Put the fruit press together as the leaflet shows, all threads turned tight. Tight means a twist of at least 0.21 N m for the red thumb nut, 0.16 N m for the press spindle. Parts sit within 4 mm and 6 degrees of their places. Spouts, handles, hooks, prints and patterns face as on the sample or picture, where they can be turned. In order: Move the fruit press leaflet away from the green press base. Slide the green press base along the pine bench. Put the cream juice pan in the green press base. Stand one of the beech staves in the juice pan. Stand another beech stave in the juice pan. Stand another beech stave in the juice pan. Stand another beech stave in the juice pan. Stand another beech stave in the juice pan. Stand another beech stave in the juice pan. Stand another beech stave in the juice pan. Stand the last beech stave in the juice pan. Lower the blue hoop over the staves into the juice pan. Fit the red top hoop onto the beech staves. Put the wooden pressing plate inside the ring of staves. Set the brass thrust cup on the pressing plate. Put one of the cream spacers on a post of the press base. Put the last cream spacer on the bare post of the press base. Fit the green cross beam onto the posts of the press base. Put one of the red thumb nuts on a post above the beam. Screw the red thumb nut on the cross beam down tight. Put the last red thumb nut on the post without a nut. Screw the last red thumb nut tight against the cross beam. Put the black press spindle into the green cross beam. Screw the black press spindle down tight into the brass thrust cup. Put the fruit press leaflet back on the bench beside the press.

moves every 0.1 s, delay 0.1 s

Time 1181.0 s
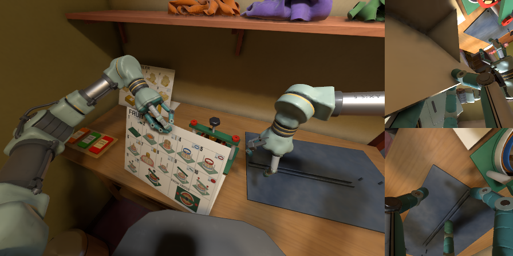C543 R560608320500600500520500598080t500452647i542524646m458524647e615529281 L476584336556564448568500573000t500513645i502497646m493502645e399567316 E508542

L510508515
L507506510i479515482
L503502504
Li480515482
hold
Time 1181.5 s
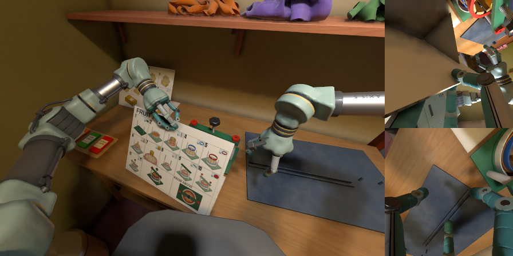C543 R560608320500600500520500598080t500452647i542524646m458524647e615529281 L480587343556564448568500573001t500514645i501497645m492502645e405567319 E508542

hold
L499501498t500492496i490508492m513504493
L499501497t500501500i500501500m501500500
L498501496t500502500i501499500m499499500
L498501495t500502500i503499500m498498500
L498500495t500503499i503499499m498498499
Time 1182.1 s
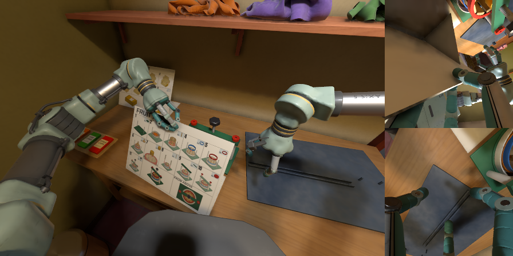C543 R560608320500600500520500598080t500452647i542524646m458524647e615529281 L480587342557564448568500574005t500516646i502495646m490502645e405567319 E508542

L498499495t500508500i511495500m492493500
L498498495t500519500i521490500m485486501
L498498495t500526501i527487501m479482502
L498499495t500516501
L498499495t500505501i513494501m489491501
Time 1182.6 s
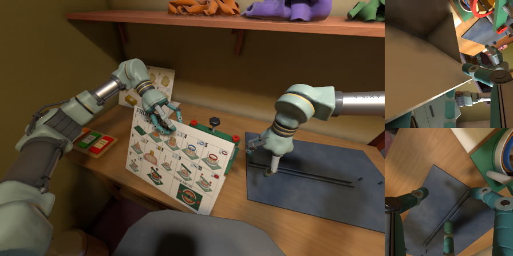C543 R560608320500600500520500598080t500452647i542524646m458524647e615529281 L479587341557564448568500574047t500539646i524485646m474487646e403567318 E508542

L498499496t500497500
L498499496
L498499496
L498499495
L498499495
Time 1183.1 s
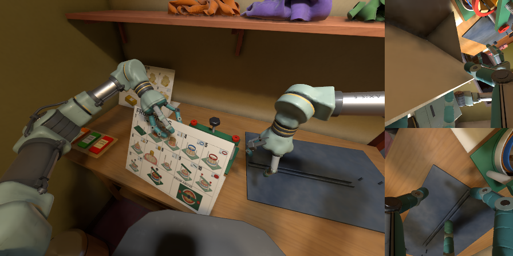C543 R560608320500600500520500598080t500452647i542524646m458524647e615529281 L478587340557564448568500574059t500538647i532481647m467481647e402568317 E508542

L499498495
L500493496
L500486498
L500476498
L499470499
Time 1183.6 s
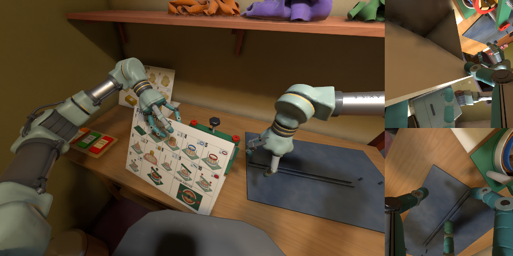C543 R560608320500600500520500598080t500452647i542524646m458524647e615529281 L478585339557564448568500574060t500538646i532481647m467481647e401567317 E508542

L490466503502500502500
L478466509505500505500
L461469518509500510500
L448474524512500513500
L439480528514500515500
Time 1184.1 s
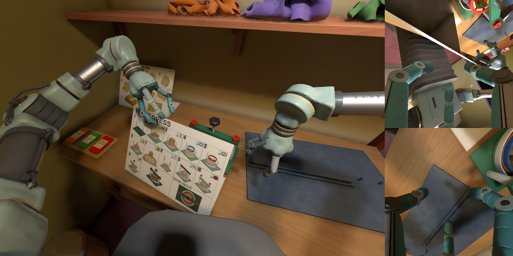C543 R560608320500600500520500598080t500452647i542524646m458524647e615529281 L470572343552571452568500574060t500538647i532481647m467481647e400556317 E508542

L435485530515500516500
L433490531515500516500
L432494531515500517500
L433501531515500517500
L434508531515500517500
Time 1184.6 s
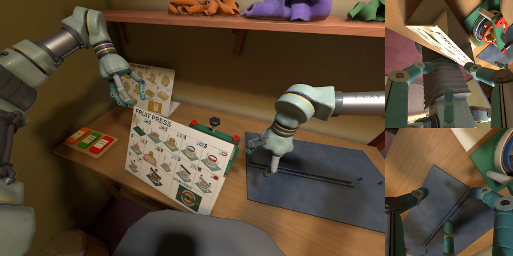C543 R560608320500600500520500598080t500452647i542524646m458524647e615529281 L441568357534589470567500574060t500538647i532481647m467481647e396536312 E508542

L436518530515500516500
L439527529514501516500
L442535527513501515500
L447539525512500514500
L454537521511500512500e492525502
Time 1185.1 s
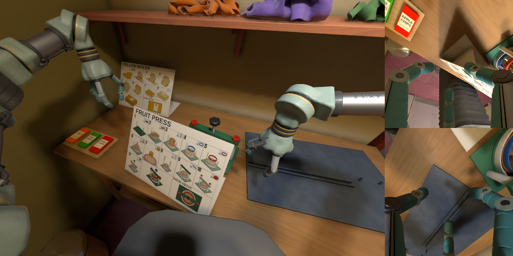C543 R560608320500600500520500598080t500452647i542524646m458524647e616529281 L414578371512599489568500573060t500538647i532481647m467481647e393534310 E508542

L463532518510500510500e493523500
L473524513507500507500
L482516508505500505500
L491508503
hold
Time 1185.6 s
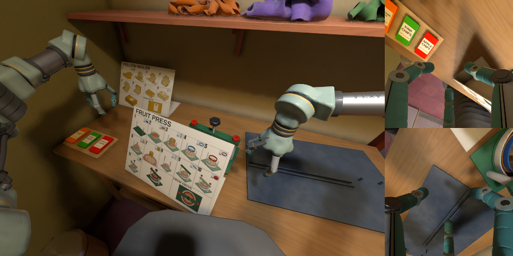C543 R560608320500600500520500598080t500452647i542524646m458524647e616529281 L400591378500600500568500574060t500538647i532481647m467481647e389541309 E508542

L500499499
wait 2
R504497494
R508496489500501500500
R515492479500503500500
R520490471500505500500
